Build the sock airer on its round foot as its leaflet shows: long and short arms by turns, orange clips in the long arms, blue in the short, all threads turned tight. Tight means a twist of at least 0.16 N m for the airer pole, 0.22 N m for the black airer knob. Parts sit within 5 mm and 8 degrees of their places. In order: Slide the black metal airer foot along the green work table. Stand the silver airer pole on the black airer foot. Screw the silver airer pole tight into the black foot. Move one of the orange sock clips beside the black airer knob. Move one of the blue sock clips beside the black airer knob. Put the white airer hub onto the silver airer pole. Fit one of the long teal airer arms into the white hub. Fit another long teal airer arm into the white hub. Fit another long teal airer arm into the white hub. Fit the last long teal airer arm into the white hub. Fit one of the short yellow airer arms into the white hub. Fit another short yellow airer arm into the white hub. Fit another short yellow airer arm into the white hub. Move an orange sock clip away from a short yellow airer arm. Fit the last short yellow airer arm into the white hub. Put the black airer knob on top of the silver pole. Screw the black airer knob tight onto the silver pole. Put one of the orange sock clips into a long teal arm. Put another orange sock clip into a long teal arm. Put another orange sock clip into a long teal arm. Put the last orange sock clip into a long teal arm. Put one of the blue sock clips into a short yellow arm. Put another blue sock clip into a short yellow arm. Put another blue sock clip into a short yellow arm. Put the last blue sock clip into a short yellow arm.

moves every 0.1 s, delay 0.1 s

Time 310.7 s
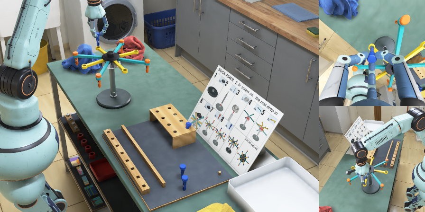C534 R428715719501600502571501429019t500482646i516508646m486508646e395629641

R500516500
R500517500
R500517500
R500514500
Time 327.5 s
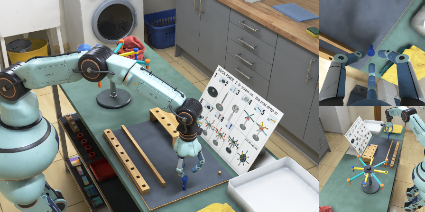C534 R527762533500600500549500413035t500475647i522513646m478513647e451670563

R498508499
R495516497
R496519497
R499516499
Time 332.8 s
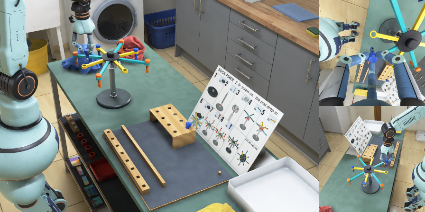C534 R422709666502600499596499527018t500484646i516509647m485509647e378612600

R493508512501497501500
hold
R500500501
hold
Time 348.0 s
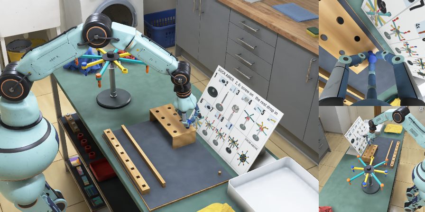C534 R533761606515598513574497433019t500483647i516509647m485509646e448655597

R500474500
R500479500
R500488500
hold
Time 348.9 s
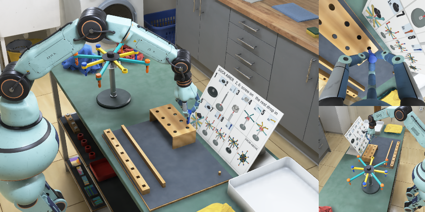C534 R533750606515598513574497433019t500483647i516509647m485509646e445650597

R484471513501497501500
R473471522500494500500
R464472529500491500500t500510495i489492494
R459475534500490500500t500511495i487491493m513493493
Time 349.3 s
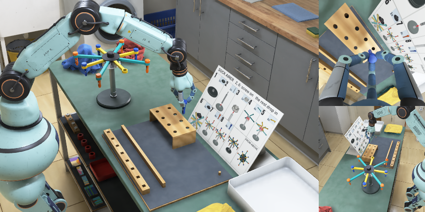C534 R526738612514598514577498436019t500483647i516509647m485509646e438642599

R457477536500490500500t500513494i485490492m514492492
R457478536500490500500i484490491m515491491
R456478536500490500500
R457478535500490500500
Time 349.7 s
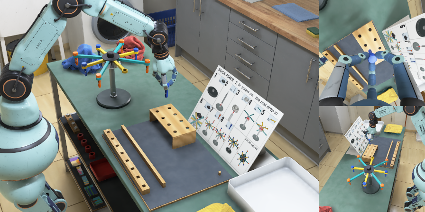C534 R508728627513598516586497449019t500484646i516509647m485509646e422629604

R456477535500490501500
R457478535500490501500
R456479536500490500500
R456480537500490500500
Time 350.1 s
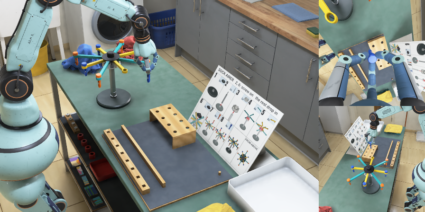C534 R489718642511598517592496462019t500484646i516509646m485509646e407620606

R456483536500490500500
R458488534500490500500
R468498526501492501500
R481506517501495501500
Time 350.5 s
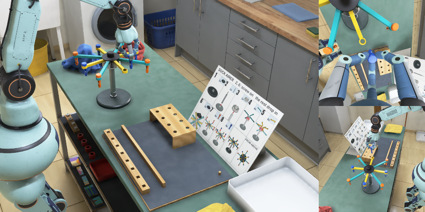C534 R469711658510598518597494476019t500484646i516509646m485509646e394616606

R492506508t500511495i487492493m512492494
Rt500509496i489493495m509494495
hold
R500500500
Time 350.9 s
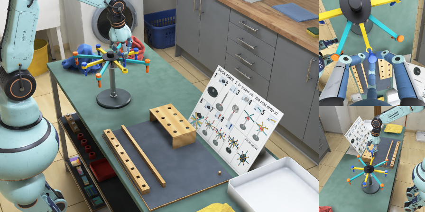C534 R464713662509598519598495480019t500484646i516509647m485509646e392615607

hold
hold
R500502500
R500504500499500501500
R500505499
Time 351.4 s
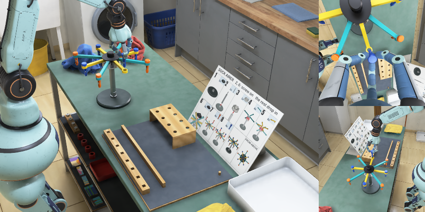C534 R464713662509598519598495480019t500484647i516509647m485509646e393615607

R501505499499500500500
R500508499499500500500
R500511500
R500514500
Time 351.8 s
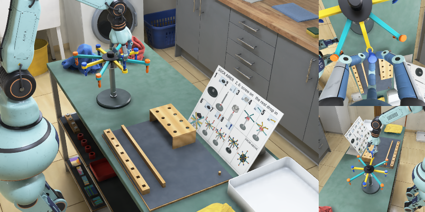C534 R464716662508598518598496480019t500484647i516509647m485509646e394616608

R500516500
R500517500
R500516500
R500515500
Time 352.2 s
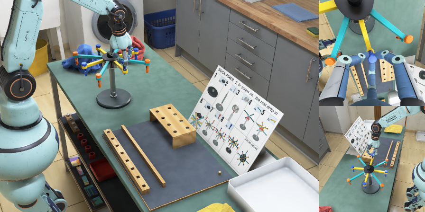C534 R464722662508598517598496480019t500484647i516509647m485509646e397617609

R500513500
R500510500
R500508500
hold
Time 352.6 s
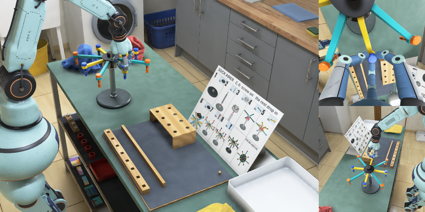C534 R464728662508598517598496480019t500484647i516509647m485509646e399618611

Ri488494494m510493495
hold
hold
Rt500505498i494496497m505497497
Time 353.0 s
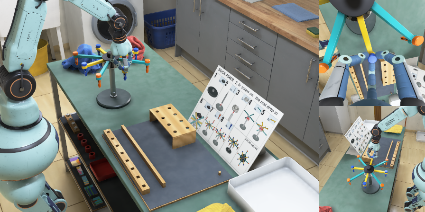C534 R464729662508598518598496481019t500484646i516509647m485509646e399618611

Rt500499500i500499500m501500500
Rt500498500i502501500m499501500
R500499500t500496500i504502500m497502500
R500490500497500501500t500489500i509505500m491505500
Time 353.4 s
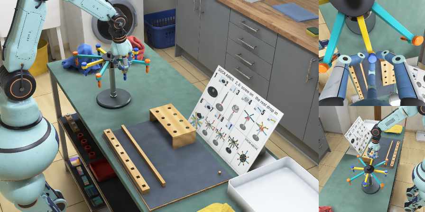C534 R464729662508598518598496480022t500482647i517510647m484509647e399618611

R499479499495500502500t500478500i519511500m480512500
R496470498494500503500t500479500i518510500
R492467495494500503500
R485462490494500503500
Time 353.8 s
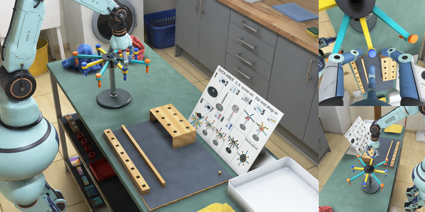C534 R463721661505599512598497481058t500463647i532518647m468519647e397617610

R479459486494500503500i502501500m498501500
R481465487494500503500
R486475490495500503500
R493487495496500502500
